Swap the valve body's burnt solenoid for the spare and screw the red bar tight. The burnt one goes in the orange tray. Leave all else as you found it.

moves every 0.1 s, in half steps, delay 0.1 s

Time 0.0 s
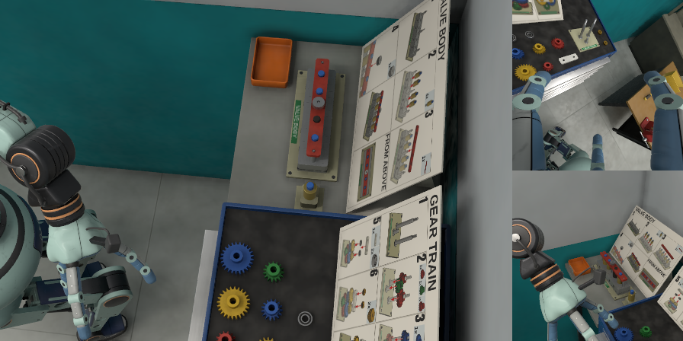C566 R431782323524573436412488454142t500418647i571541647m429541647e339735404

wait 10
B504499500
B515498500
B530496500
B543493500
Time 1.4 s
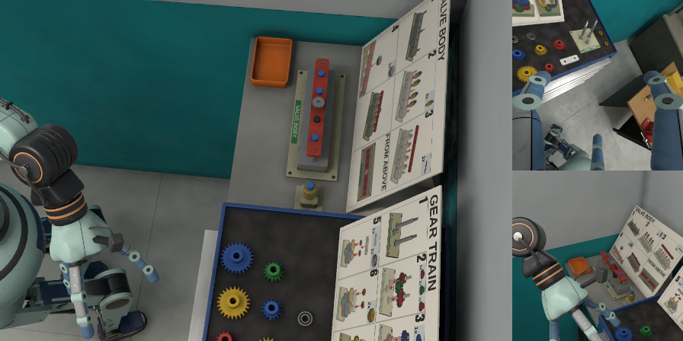C566 R434782324524573437412489454142t500418647i571541647m429541647e341735405

B552492500
B557491500
B556492500
B552492500
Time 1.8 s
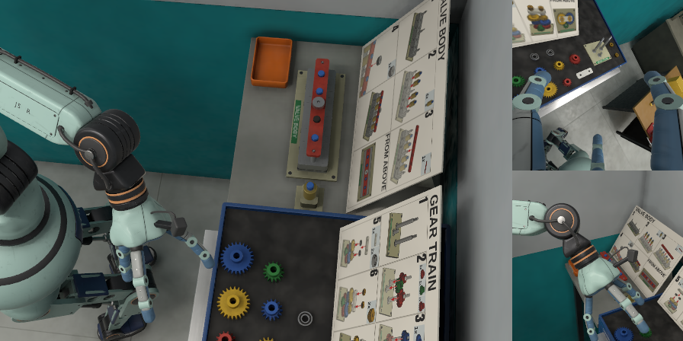C566 R457782330524573436412488454142t500418647i571541647m429541647e362735410

B543493500
B531495500
B516498500
hold
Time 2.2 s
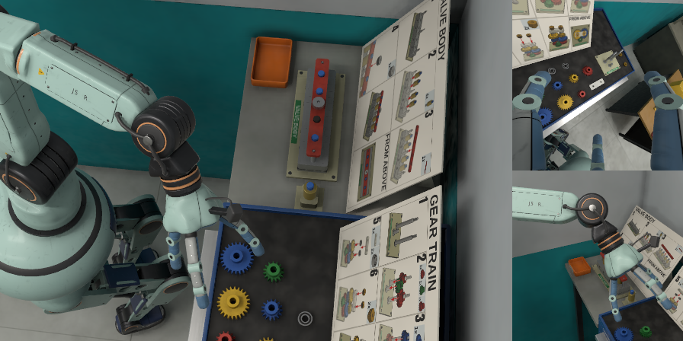C566 R475782335524573436412488454142t500418647i571541647m429541647e381735415

hold
hold
hold
hold
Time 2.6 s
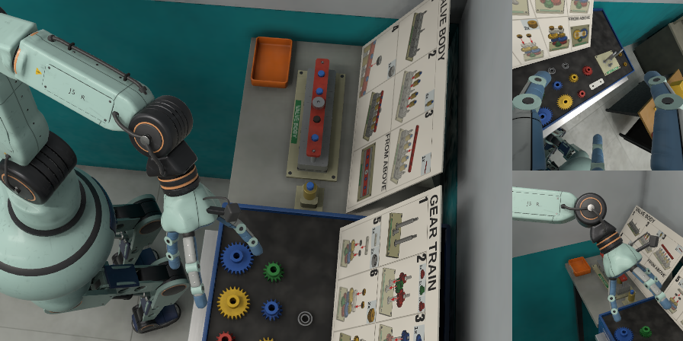C566 R474782335524573436412489454142t500418647i571541647m429541647e382735416

hold
hold
R508506514500490504500
R520512530499478510500
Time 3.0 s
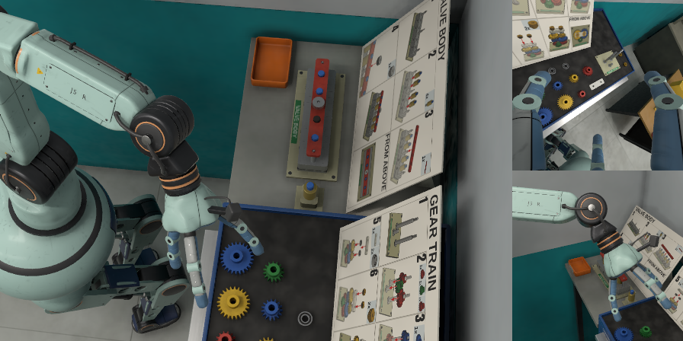C566 R474782335524574437413488453142t500418647i571541647m429541647e382735416

R530518549497464515500
R541524564498450522500
R545530575500442525500
R546532582499440526500
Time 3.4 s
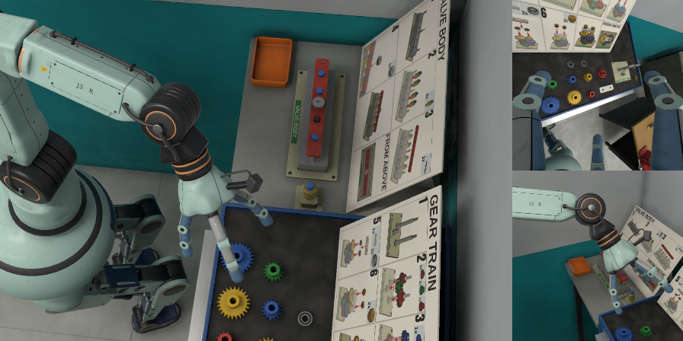C566 R482787347532577444434476429142t500418647i571541647m429541647e381735415

R546530584499438526500
R545528587499438526500
R539528588496436521500
R535528590496434516500
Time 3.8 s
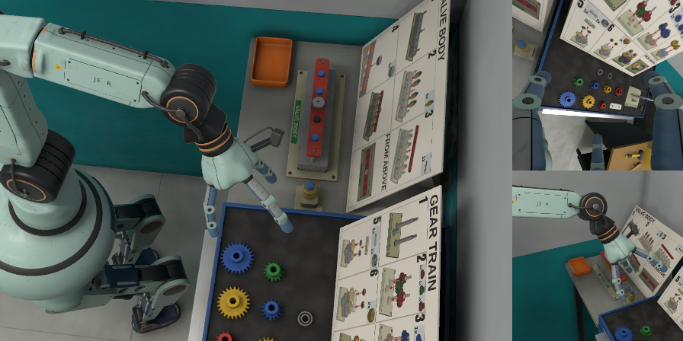C566 R492793366539583459477465409142t500418647i571541647m429541647e383735412

R530526593496434516500
R526524594496436516500
R521524598496434516500
R517522599495434515500
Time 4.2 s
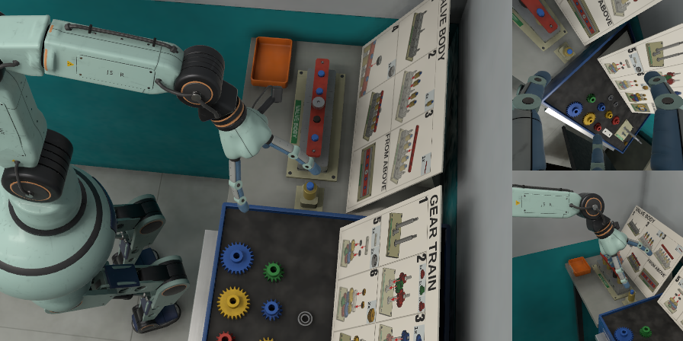C566 R499799387544586476527461412142t500418647i571541647m429541647e384734410

R512520599493434511500
R508520599493434508500
R505518601494434506500
R503518597495432503500
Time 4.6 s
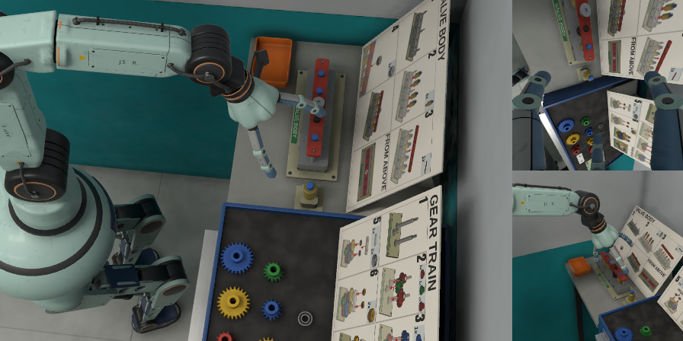C566 R501804409545589492568460438142t500418647i571541647m429541647e387734408

R510518586495432503500
R521520578493436508500
R543524572492454523500
R561530567491476540500
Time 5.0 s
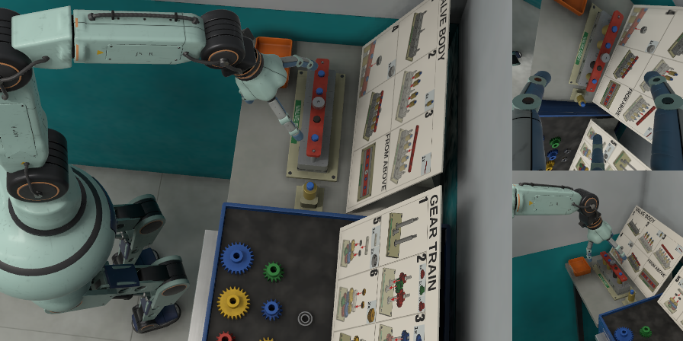C566 R505808428539592508590463479142t500418647i571541647m429541647e393735408

R576534556489490545500
R577532542488498544500
R558524525492500534500
R540518514495502524500
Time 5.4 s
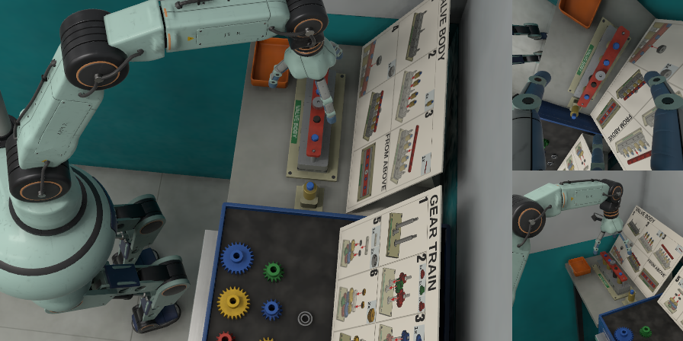C566 R519815439507600502599493488142t500418647i571541647m429541647e426747416

R518508504
R504504500
R499500498500500500500
hold
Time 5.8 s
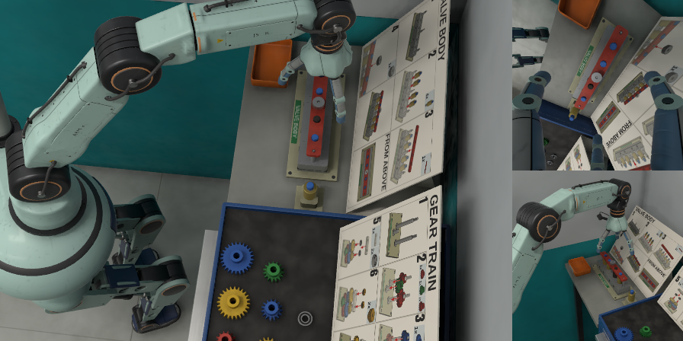C566 R522816440500600500599500487142t500418647i571541647m429541647e438756419

hold
hold
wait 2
R500504500500512500500t500506500i495497500m505497500
R501506502500524500500t500512500i490494500m510494500
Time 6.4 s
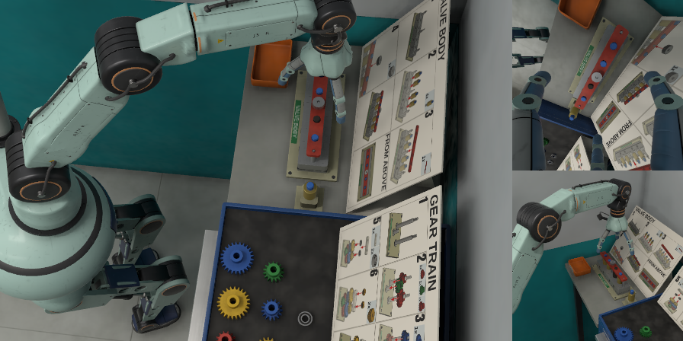C566 R523816440500600500599500487142t500418647i571541647m429541647e438756419

R499508503500530500500t500511500i490494500m510494500
R499510503500534500500t500509499i491495499m509495499
R498512501500538500500t500506500i491495500m509495500
R498512501500538500500t500505500i490495500m510495500
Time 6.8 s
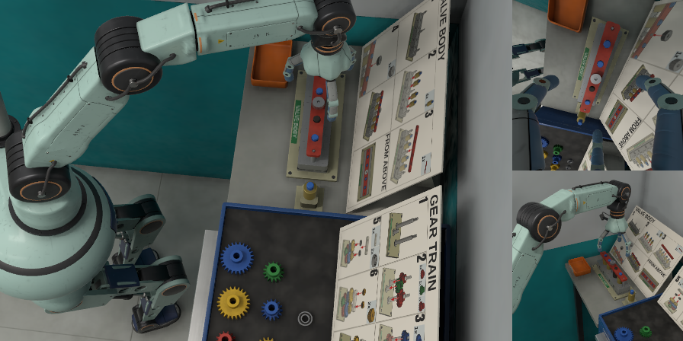C566 R522818441500600500594500466121t500431647i559534647m441534647e438756419

R498510501500536500500t500506500i490494500m510494500
R499510503500538500500t500507500i490494500m510494500
R499510503500538500500t500508500i490494500m510494500
R499512503499536498500t500508500i490494500m510494500
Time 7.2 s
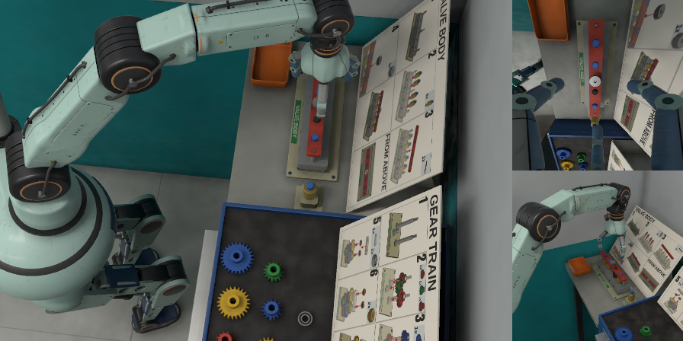C566 R522821441499600500580500440098t500439647i548528647m452527647e438756419

R498512501499536498500t500508500i490494500m510494500
R498510501502538499500t500508500i490494500m510494500
R501510502502538499500t500509500i489494500m511494500
R499512503500536500500t500511500i489494500m511494500
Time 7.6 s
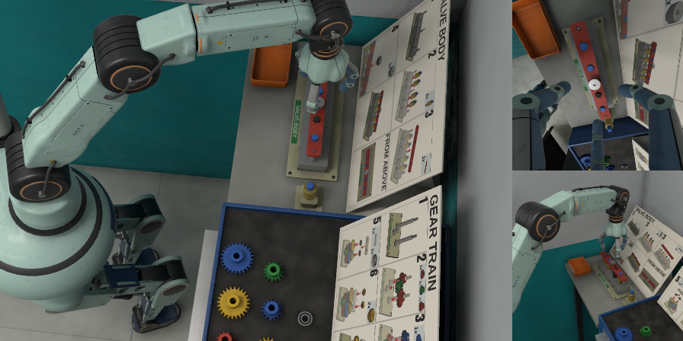C566 R522823441500600500560500420073t500449647i536521647m464521647e437756419

R499512503500536500500t500512500i495497500m505497500
R498510501500536500500t500512500i495497500m505497500
R498510501500538500500t500512500
R499510503500538500500t500510497i485491494m515491494
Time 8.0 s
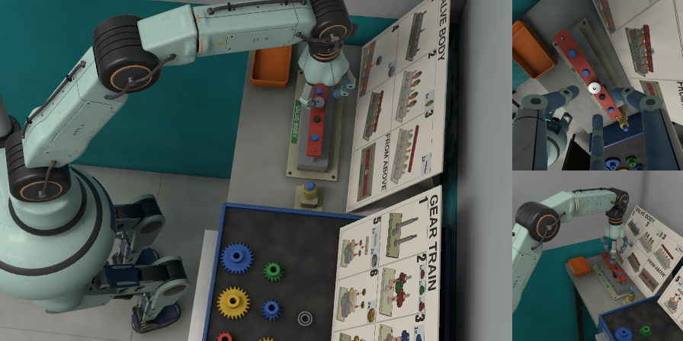C566 R522826442500600500535500406050t500463647i527516647m473516647e438756419

R499512503500536500500t500504500i499500500m501500500
R498512501500536500500t500501501
R498510501500538500500t500500501
R499510503500538500500
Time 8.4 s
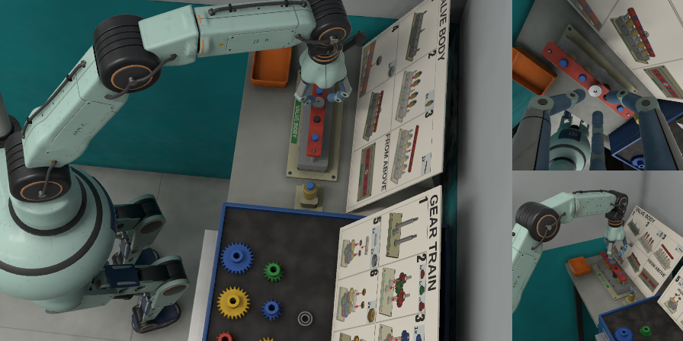C566 R521828442500600500507500400037t500471646i522513646m478513646e438756419

R499512503500538500500
R499512503500538500500i501500500m499500500
R498512501500536500500
R498512501500536500500
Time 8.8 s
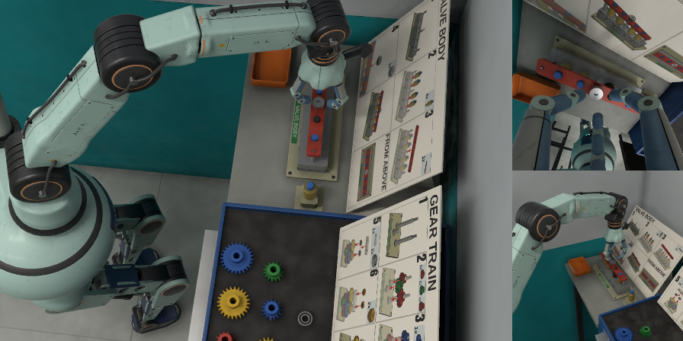C566 R521831443500600500478500402041t500471646i524515647m476515647e438756420

R501510502500538500500
R501510502500536500500
R498510501500532500500
R498508501500526500500
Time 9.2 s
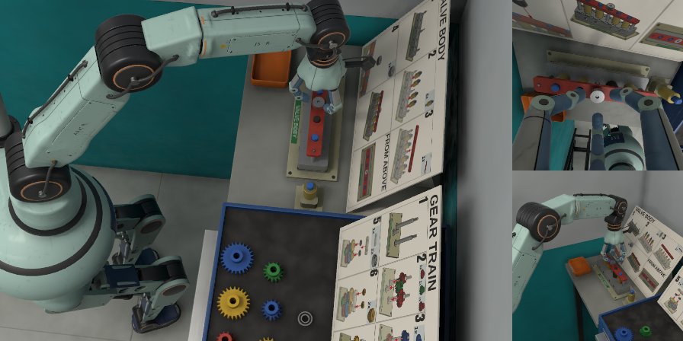C566 R521833443500600500452500413041t500471646i525514647m475514647e438757420

hold
R500500500500504500500
hold
hold
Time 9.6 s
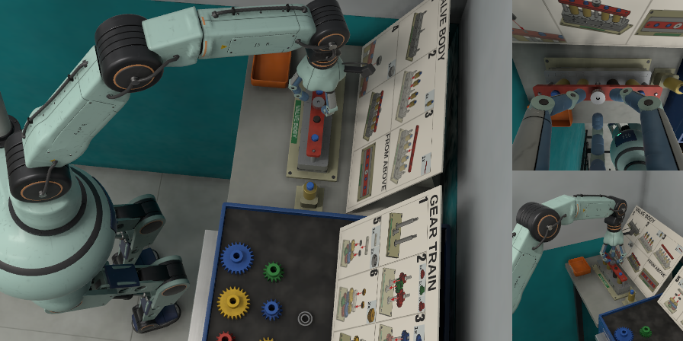C566 R521834443500600500441500419041t500471646i525514647m475514647e438757420

R500510500
R500518500
R500520500
R500518500
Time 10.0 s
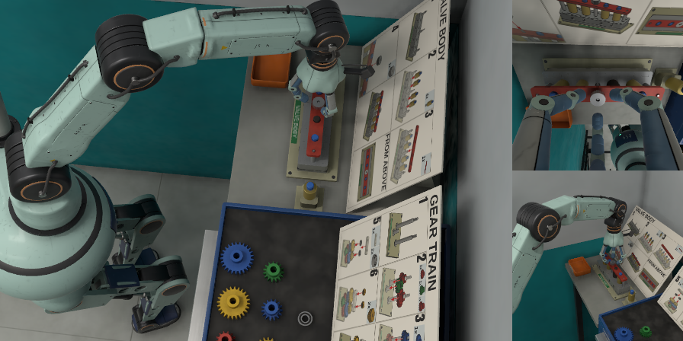C566 R521836443500600500441500419041t500471646i525514647m475514647e438757420

hold
hold
hold
Rt500504500i495497500m505497500
hold
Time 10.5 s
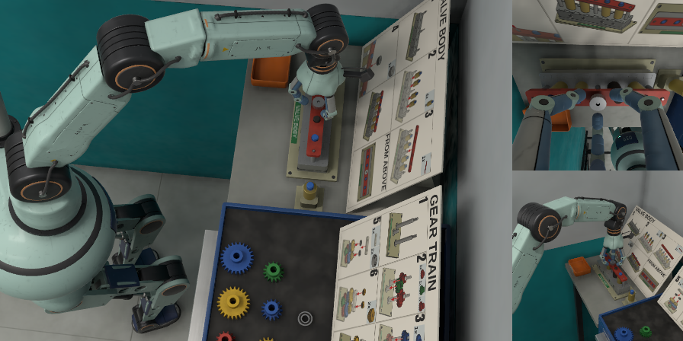C566 R521838443500600500441500419041t500471646i525514647m475514647e439757420

Rt500504500i495497500m505497500
Rt500504501i495497500m505497500
Rt500504501i495497500m505497500
Rt500505500i495497500m505497500
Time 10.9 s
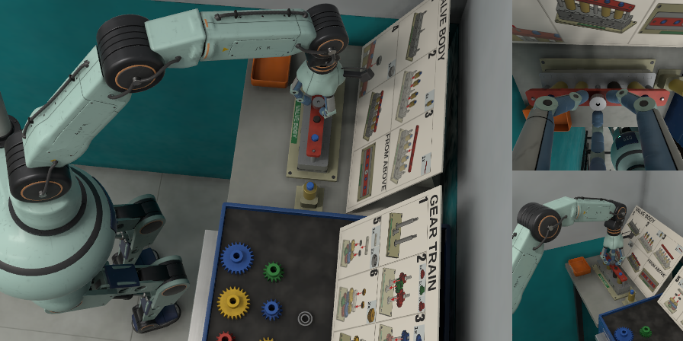C566 R521838443500600500441500419030t500476646i519511647m481511647e439757420

Rt500506500i495497500m501499500
Rt500506499i499500499
Rt500502499i495498498m505497498
R500502500t500506497i489494495m512494495
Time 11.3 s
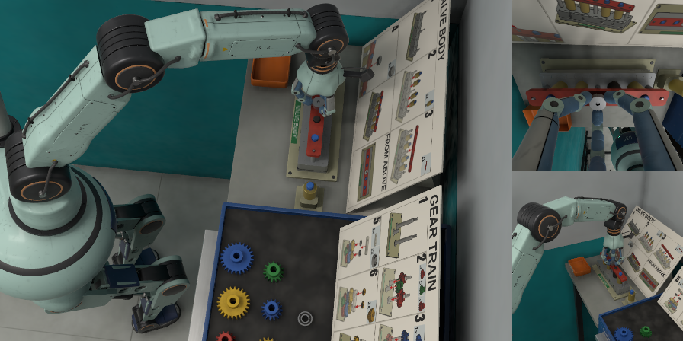C566 R521838443500600500441500419023t500482647i517510647m482510647e439757420

Rt500509495i486491492m515491492
Ri486492493m514492493
Rm514493493
Rt500509496m515493493
Ri486493493
Ri485493493
Rm516492492
R500500500502474499500t500510495i484492492
R500500500502430499500
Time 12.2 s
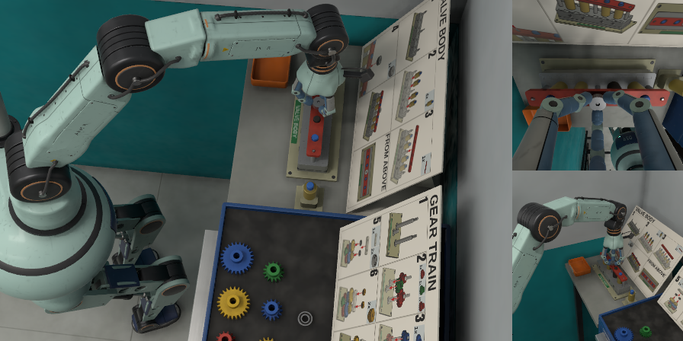C566 R521838443500600500443500418021t500482646i516509647m483509647e439757420

R500500500500402500500t500511495m517492491
R500500500500392500500i485490491m519492491
R500500500500392500500t500512495i484489491m520492490
R500498500500392500500
